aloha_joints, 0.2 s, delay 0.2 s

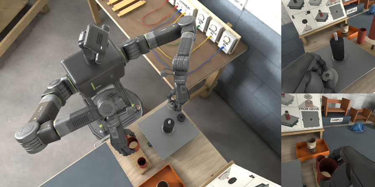R joints 135 31 -95 115 -103 89 -49, 505 -63 163, 30 36 -88, 77 -64 0, 46, tips 15 17 124, 21 78 125, 3 78 126, -13 73 122, -28 75 109. L joints 132 73 -100 123 98 -60 52, 448 206 114, -5 -40 -91, -99 16 -2, 13, tips 18 -28 106, 17 -66 108, 7 -45 63, -10 -43 56, -22 -42 51. Torso joints 180. Base. Camera 717 -112 1099, -38 21 -90, 57 82 -5
[2.311, 1.272, -1.746, 2.144, 1.714, -1.051, 0.910, 0.13, 0.018, -0.028, 0.106, 0.017, -0.066, 0.108, 0.007, -0.045, 0.063, -0.010, -0.043, 0.056, -0.022, -0.042, 0.051, 2.348, 0.546, -1.660, 2.000, -1.794, 1.562, -0.848, 0.48, 0.015, 0.017, 0.124, 0.021, 0.078, 0.125, 0.003, 0.078, 0.126, -0.013, 0.073, 0.122, -0.028, 0.075, 0.109, 0.180, 0.000, 0.000, 0.000]

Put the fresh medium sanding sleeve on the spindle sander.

[2.313, 1.271, -1.744, 2.143, 1.716, -1.053, 0.910, 0.00, 0.018, -0.038, 0.102, 0.019, -0.056, 0.104, 0.007, -0.045, 0.063, -0.010, -0.043, 0.056, -0.021, -0.041, 0.051, 2.428, 0.375, -1.564, 1.716, -1.672, 1.536, -1.091, 0.33, 0.015, 0.033, 0.122, 0.020, 0.069, 0.124, 0.004, 0.068, 0.123, -0.013, 0.070, 0.122, -0.028, 0.073, 0.109, 0.179, 0.000, 0.000, 0.000]
